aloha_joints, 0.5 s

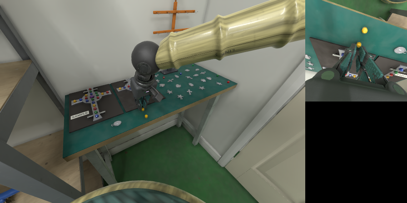R joints 132 6 82 118 111 56 -129, 426 285 39, 18 30 -94, -86 51 0, 11. Torso joints 260. Camera 123 44 368, 66 39 -64, 51 -86 0
[2.301, 0.096, 1.439, 2.067, 1.929, 0.979, -2.244, 0.10, 0.260]

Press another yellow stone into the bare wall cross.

[2.304, 0.005, 1.410, 1.822, 1.982, 1.056, -2.237, 0.00, 0.260]
